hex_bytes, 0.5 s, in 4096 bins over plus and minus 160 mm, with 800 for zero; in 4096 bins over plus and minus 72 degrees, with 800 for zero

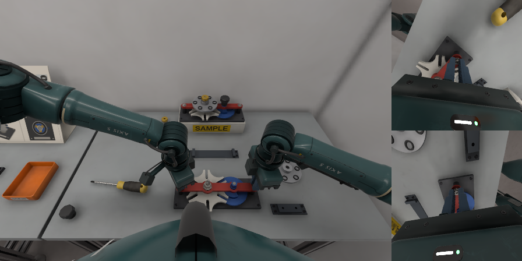R 181 499 260, 0 100 -1, 7 -1 -100, 10. L -48 499 260, 0 100 1, -46 -1 89, 10. Base. Head 0 46. Camera 566, 0 72 70, 100 0 0

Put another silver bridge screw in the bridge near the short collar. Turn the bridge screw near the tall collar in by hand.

8027F5800801800804C668008008007FE800805C65800800800800800
